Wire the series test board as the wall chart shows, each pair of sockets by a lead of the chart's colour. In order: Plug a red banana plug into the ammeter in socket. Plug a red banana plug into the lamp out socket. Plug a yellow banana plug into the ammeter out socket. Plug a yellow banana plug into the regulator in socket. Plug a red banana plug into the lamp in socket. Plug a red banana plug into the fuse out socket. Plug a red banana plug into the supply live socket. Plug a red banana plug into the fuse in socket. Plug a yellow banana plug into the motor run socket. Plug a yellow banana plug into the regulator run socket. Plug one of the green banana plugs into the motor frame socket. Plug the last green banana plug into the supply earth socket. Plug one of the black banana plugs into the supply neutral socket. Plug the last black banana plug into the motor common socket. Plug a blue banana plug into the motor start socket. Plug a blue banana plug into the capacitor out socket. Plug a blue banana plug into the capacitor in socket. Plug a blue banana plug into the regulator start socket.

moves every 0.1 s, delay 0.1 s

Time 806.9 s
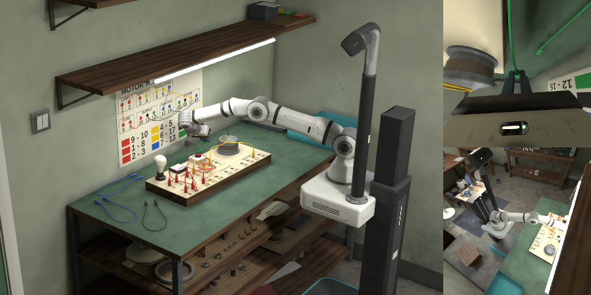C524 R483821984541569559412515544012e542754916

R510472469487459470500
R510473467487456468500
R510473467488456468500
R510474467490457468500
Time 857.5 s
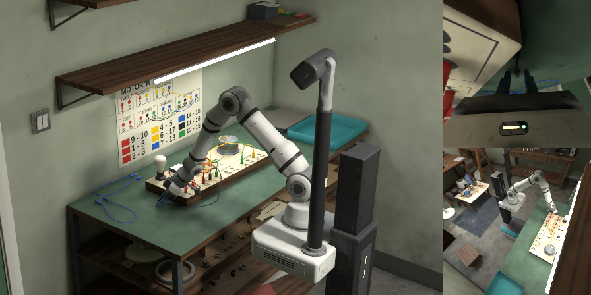C524 R434839853438579501499500400029e512713827

hold
hold
R500501500500500499472
hold
hold
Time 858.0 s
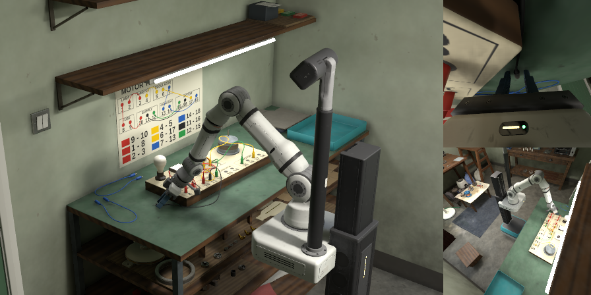C524 R434839853439579500499500400029e511714827

hold
hold
hold
hold
R500501501500500500500
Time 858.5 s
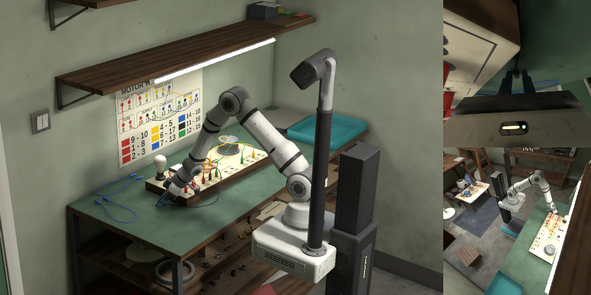C524 R434839853439579500499500400017e511714827

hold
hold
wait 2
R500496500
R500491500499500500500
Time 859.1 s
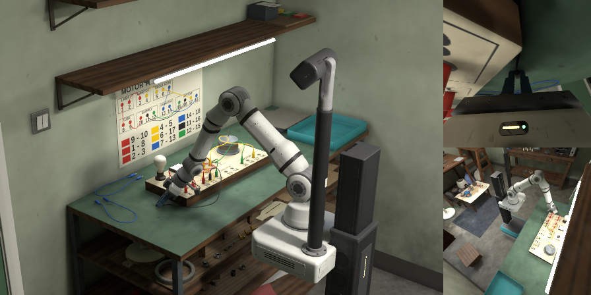C524 R435839853438579500499500400012e511714827

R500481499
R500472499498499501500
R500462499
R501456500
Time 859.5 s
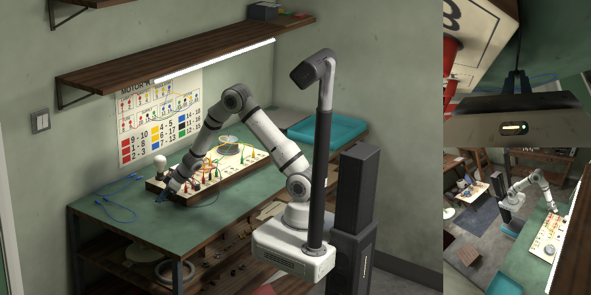C524 R434834853438579500500499400012e515709826

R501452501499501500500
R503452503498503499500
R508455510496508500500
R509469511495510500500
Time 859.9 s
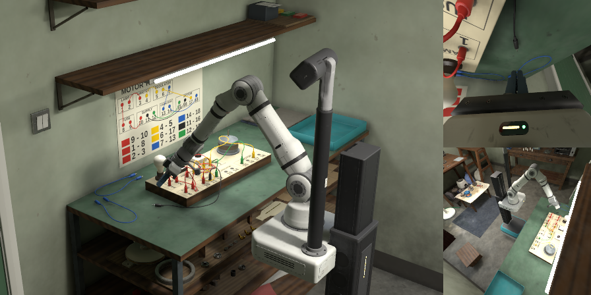C524 R435814854438578498498497400000e524699820

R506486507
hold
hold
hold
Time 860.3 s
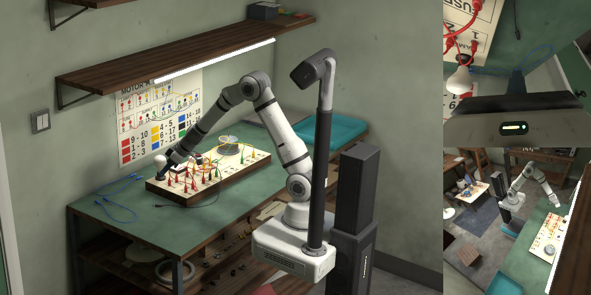C524 R437806857438578500490492401000e529695818

R501494500500500500528
R500487500
R500479500
R500475500
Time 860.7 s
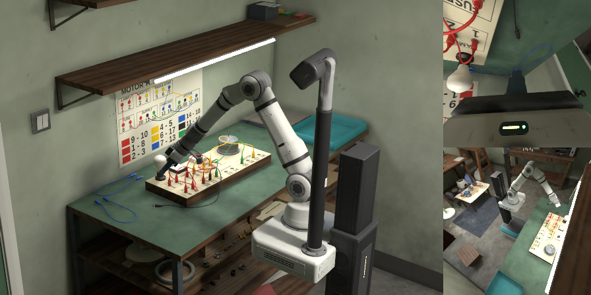C524 R437803857438578500490492401003e530694818

R500476500
R500480500
R500489500
hold
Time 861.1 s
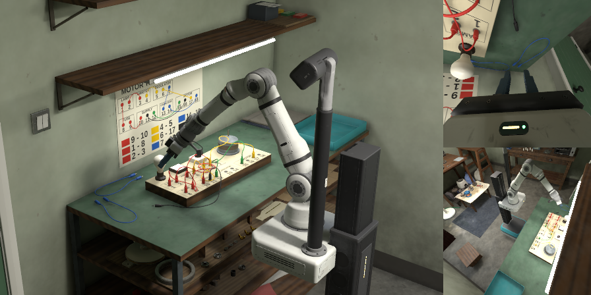C524 R437794857438578501490492401028e534691815

hold
hold
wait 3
R499503498501498500500
R498508495502496500500
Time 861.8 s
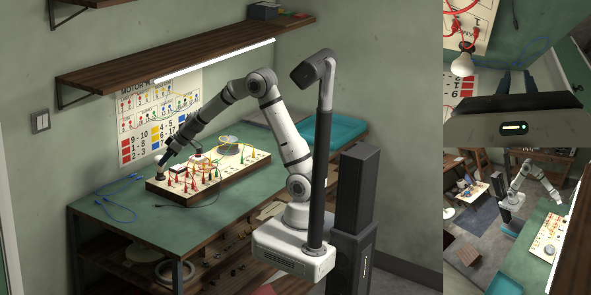C524 R437793857438578500490492401028e535691815

R496516493502493500500
R494522491503492500500
R494530491503491500500
R494535491503492500500
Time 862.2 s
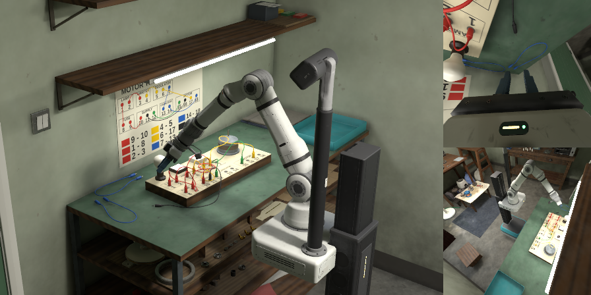C524 R435800854438578497500496400028e531693816

R496539495502494500500
R498540497
R500540499
R500538500
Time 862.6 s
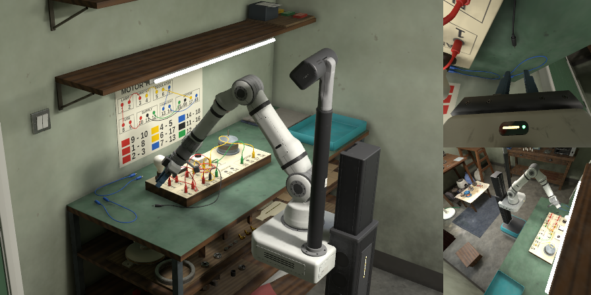C524 R434817851439579495507498400028e523700820

R500532500501500500500
R500526500
R501517500
R500511500
